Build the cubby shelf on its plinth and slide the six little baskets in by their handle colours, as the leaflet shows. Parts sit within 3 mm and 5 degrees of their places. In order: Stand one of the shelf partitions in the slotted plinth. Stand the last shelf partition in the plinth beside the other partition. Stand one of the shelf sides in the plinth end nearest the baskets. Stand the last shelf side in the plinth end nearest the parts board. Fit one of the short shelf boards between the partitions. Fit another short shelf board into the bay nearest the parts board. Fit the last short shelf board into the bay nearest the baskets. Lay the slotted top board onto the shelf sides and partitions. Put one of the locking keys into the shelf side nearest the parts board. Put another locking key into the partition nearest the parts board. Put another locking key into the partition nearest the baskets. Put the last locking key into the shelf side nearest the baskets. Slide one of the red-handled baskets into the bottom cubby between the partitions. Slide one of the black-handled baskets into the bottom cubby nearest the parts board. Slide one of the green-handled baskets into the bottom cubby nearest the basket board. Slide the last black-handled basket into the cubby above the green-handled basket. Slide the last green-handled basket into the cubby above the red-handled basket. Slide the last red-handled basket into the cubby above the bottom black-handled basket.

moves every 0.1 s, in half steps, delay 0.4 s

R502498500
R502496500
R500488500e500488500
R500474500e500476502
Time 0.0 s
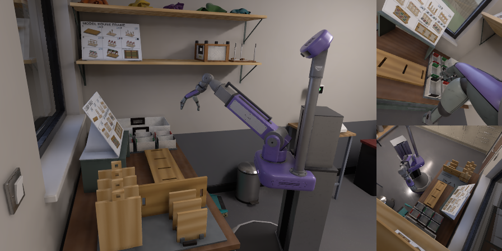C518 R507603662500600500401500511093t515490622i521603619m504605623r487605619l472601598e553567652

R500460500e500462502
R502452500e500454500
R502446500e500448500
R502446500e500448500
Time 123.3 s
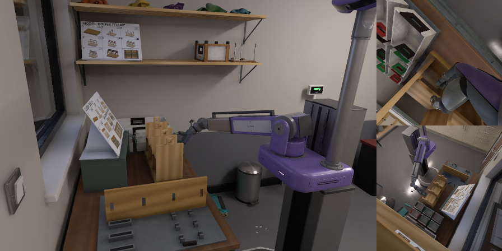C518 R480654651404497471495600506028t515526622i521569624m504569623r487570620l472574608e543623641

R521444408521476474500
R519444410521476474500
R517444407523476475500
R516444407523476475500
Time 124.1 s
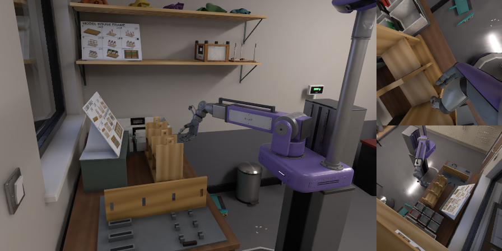C518 R494635618423540450523590537030t515525622i521570623m504570623r487571620l472573608e545592613

R495454398522476477500
R491460397522476477500
R488466392524474479500
R485474391524474479500
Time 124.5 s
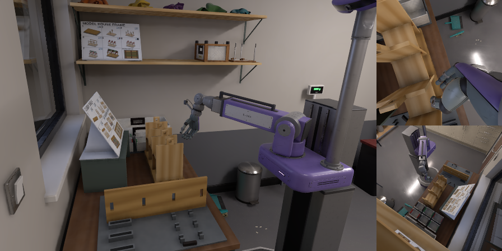C518 R497626599441561447530577556030t515525622i521570623m504570623r487571620l472573608e541578594

R479480387523474481500
R475488386523474483500
R474496384524474486500
R472502383524474486500
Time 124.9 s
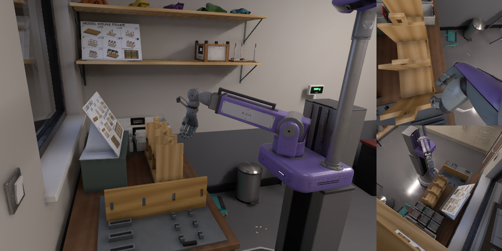C518 R496619578460578451530561573030t515525622i521570623m504570623r487571620l472573608e534569572

R470510385524472488500
R467516388521472489500
R465522388521472491500
R462524389522472493500
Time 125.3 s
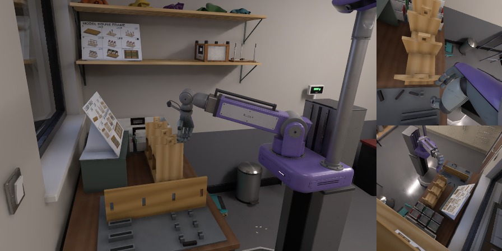C518 R492617554478590461522543587030t515525622i521570623m504570623r487571620l472573608e525566547

R461528393522472495500
R459532393519472497500
R459536395519470497500
R460538399519470499500
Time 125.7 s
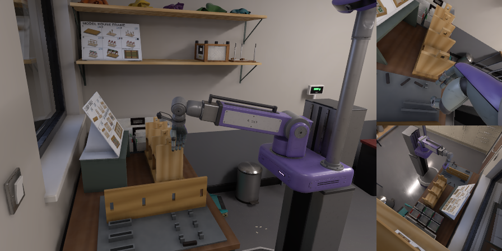C518 R485621531492596474507526596030t515525622i521570623m504570623r487571620l472573608e517569522

R460544399519470499500
R466546417516476500500
R472544439512482501500
R486532467506490501500
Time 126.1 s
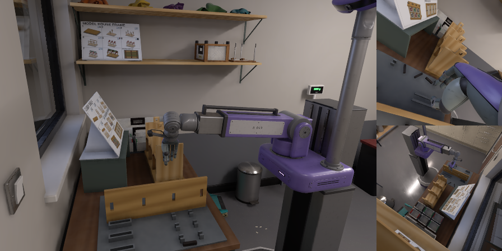C518 R477628510499599489487511599030t515525622i521570623m504570623r487571620l472573608e510576498

R495516488
R500502500498498500500
hold
hold
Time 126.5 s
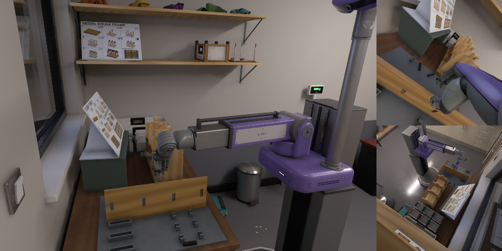C518 R471638494500600500471500596030t515525622i521570623m504570623r487571620l472573608e506586479

hold
hold
hold
R501498504
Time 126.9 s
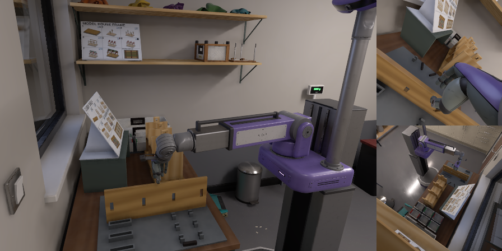C518 R470639493500600500470500595030t515525622i521570623m504570623r487571620l472573608e505588478

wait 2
R501498502
hold
R501502502
R501518502
R501538502
R500556502
R500564502
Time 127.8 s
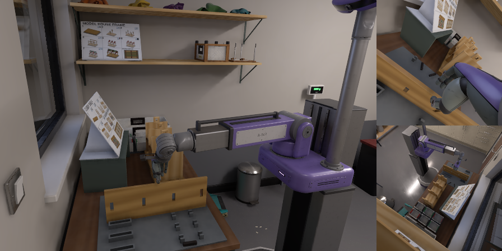C518 R470639494500600500470500595030t515525622i521570623m504570623r487571620l472573608e506588478

R501568502
R501564502t500502500i500501500m500497500r500497500l500496500
R501552502t500505500i500497500m500494500r500494500l500493500
R501538502t500505500i500497500r500494500l500493500
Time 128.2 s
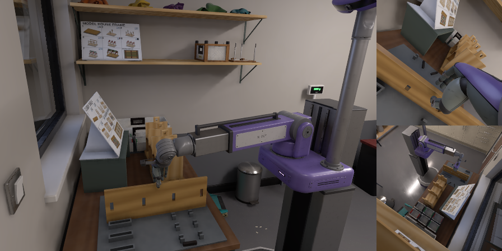C518 R470646494500600500470500595030t515525622i521570623m504570623r487571620l472573608e505594478

R501520502t500505500m500494500r500494500l500494500
Rt500504500i500497500m500494500r500494500
Rt500504500m500494500r500494500l500496500
Rt500504500i500497500m500494500r500494500l500497500
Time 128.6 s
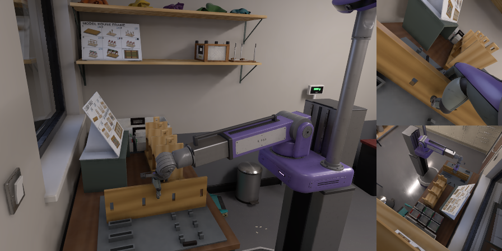C518 R470659494500600500470500595027t515527622i521570623m504567623r487568620l472569608e505605478

Rt500505500i500497500r500494500l501496500
Rt500499500i500497500m500500499r500493499l501497500
Ri500497500r501499499l500496500
Rt500500499i500496499r501500499l500496499
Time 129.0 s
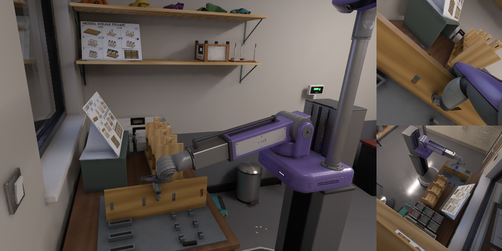C518 R470662494500600500470500595015t515532622i521566623m504560623r487560620l472563608e505608478

Ri500496499l500495499
hold
Ri500501500l500504501
hold
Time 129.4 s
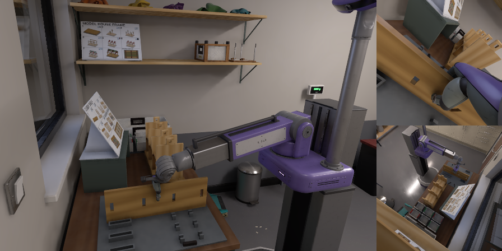C518 R470662494500600500470500595014t515531623i521562623m504558623r487556620l473558608e505607478

hold
hold
hold
Rt501510497i500501500m500499499l500499500
